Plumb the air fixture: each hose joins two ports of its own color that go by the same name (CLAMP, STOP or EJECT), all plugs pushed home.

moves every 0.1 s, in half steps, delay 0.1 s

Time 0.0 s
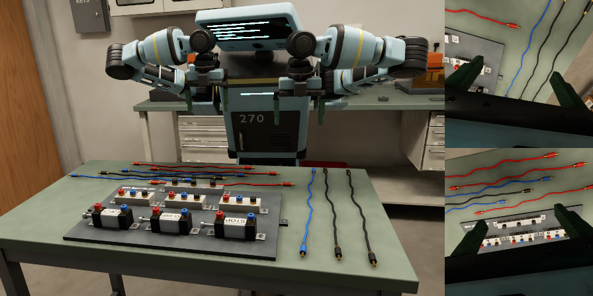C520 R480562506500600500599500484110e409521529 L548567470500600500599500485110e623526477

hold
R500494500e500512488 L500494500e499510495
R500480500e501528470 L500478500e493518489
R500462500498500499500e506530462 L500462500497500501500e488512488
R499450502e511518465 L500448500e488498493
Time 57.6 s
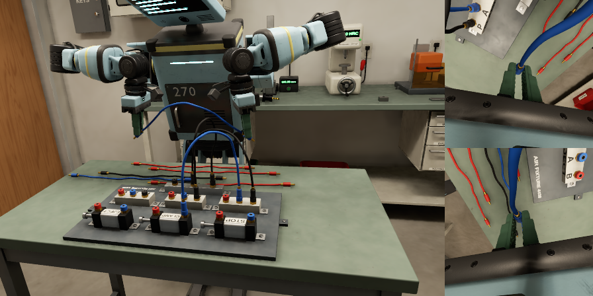C520 R423575497493600502478500402012e359516534 L512574470507600501486500599012e574505504

R558476421492500465500 L501472408494484534500e515510506
R557484420491500467500 L503478404491482534500
R557492420491500467500 L502486402490482533500
R557500420492502465500 L502494402490482533500
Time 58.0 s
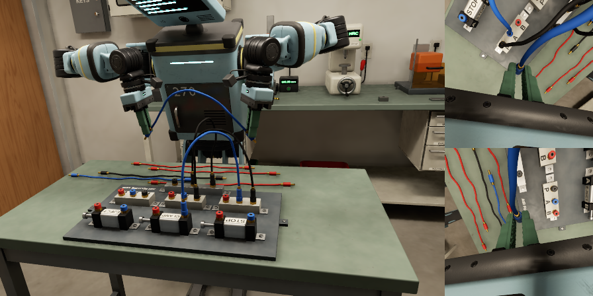C520 R435571480518598497478500402012e364519529 L512568450482598495473500596012e578508506

R554508420491502464500 L502504402490484533500
R553518422490500466500 L499512402488484532500
R555530426491500467500 L496526405486482531500
R555542430492502465500 L493538410485482533500
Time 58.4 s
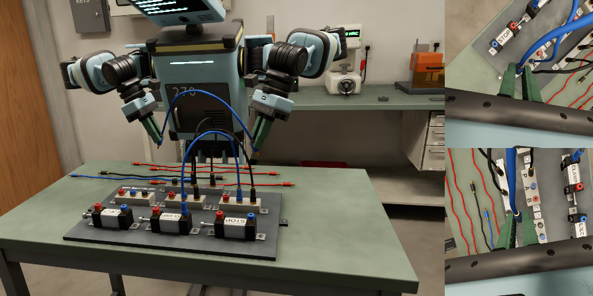C520 R447573463542590491479500402012e371528525 L513570429460590484461499592012e577516503

R553558438492502465500 L488554421483482532500
R548568449491500467500 L484562433483482529500
R537568468492500470500 L481564454485486526500e492550493
R526558483494502475500 L481556473488488521500
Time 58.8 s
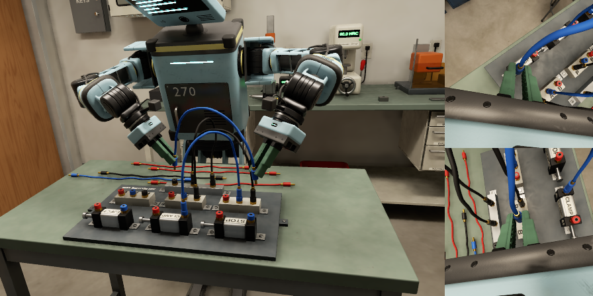C520 R458585451563577487479501402012e380542522 L511581413444577468450500587012e574527500

R515536495 L487534490493492512500
R507512500498500496500 L494512499
hold
hold
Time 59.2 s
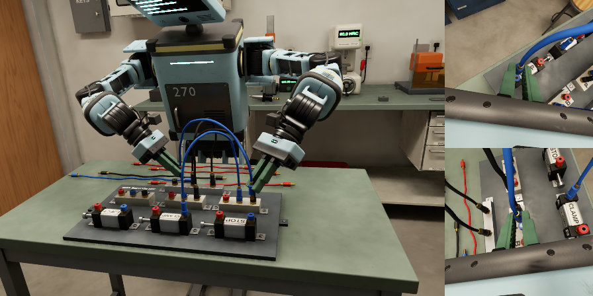C520 R461591449569571484478500402012e382551523 L509587410440571462446500584012e574533500

hold
hold
hold
R501520505 L497518505
R502538508 L495538509
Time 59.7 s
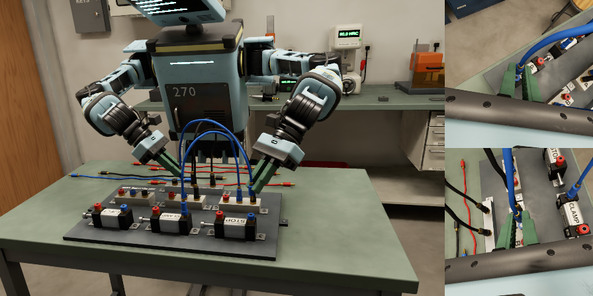C520 R461591449569571484478500402012e382551523 L509588410441571462446500584012e574533500

R501542505 L498544508
R499532502 L499532502
R501524503 L499522502
R501518503 L499516502
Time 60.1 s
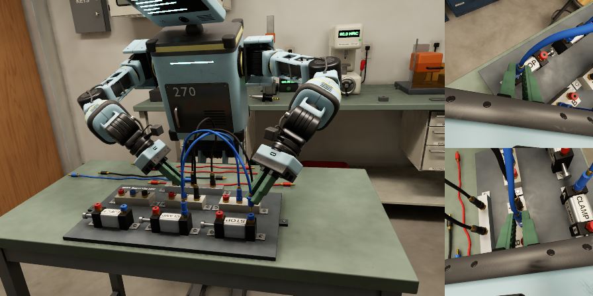C520 R461600450569571484478500402012e382555524 L508596412440571462446500584012e573537500

R500514500 L500514500
R500516500 L501516498
R500518500 L501516498
R497520501 L502518501
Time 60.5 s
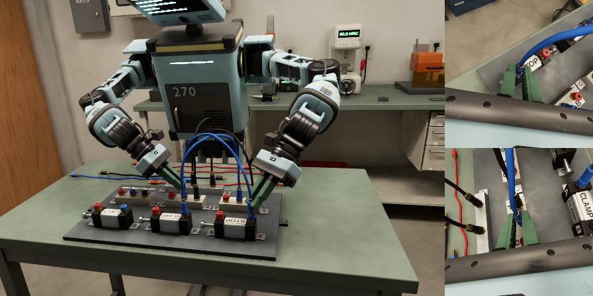C520 R461602450569570484478499402012e383557524 L508599412440571462446500584012e573539500

R497520501 L502518501
hold
hold
hold
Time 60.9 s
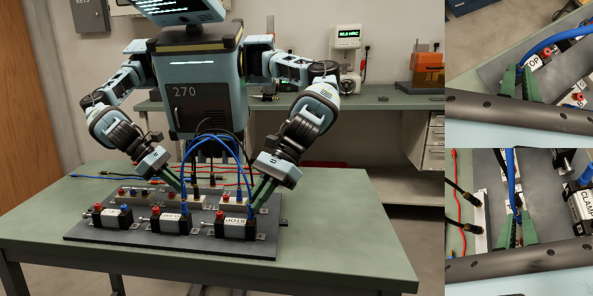C520 R461603451570570484478499402012e383558525 L508600412440570461446500584012e573540500

R497526501503500506500 L501524503502502497500
R495540501504500509500 L501538503504502493500
R495552501504500509500 L501548503507502492500
R492560502505500512500 L501558505510502492500
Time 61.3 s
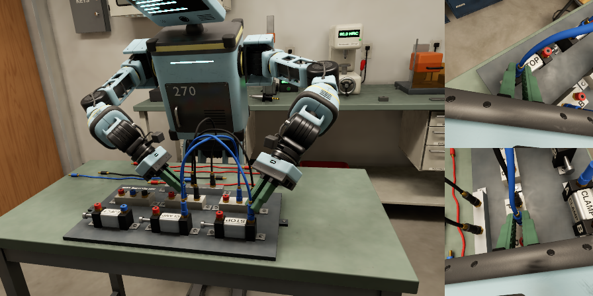C520 R461604451569570483478499403012e384558525 L508600412440570461446502584012e572541500

R492560502 L501558505
R493548500507498511500 L501548505511502490500
hold
hold
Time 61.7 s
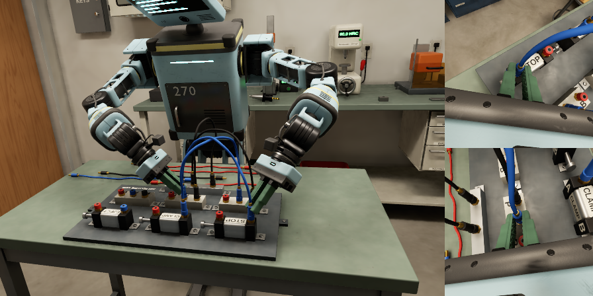C520 R461606451569570483478498402012e385559525 L508602412440570461446501584012e571542499

R497530501505500508500e502496497 L501532503506502494500
R499514502505500503500 L502516501505502496500
R500504500 L500504500504502498500
R502496501504498500513 L500496500503500499513
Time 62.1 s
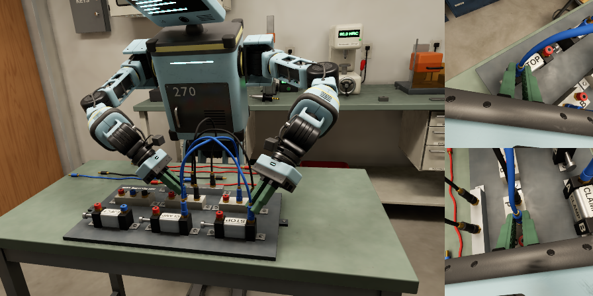C520 R461606450569571483478499403012e384558525 L508602412440570462447501585012e572541499

hold
R500494500500500500500 L502494501
R489490503 L509490508
R477480507 L520480514
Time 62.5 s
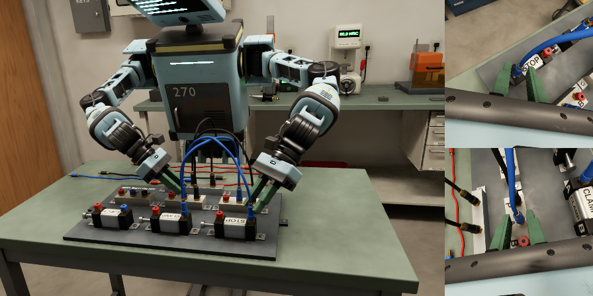C520 R461605451569571484478500402025e384557524 L508600412440570462446500584025e573540500

R470462515501500503500 L522464522502502497500
R467450525503500506500 L519454534504504493500
R462454538504500516500 L515456550509510484500
R459466550507498527500 L512468563514516476500
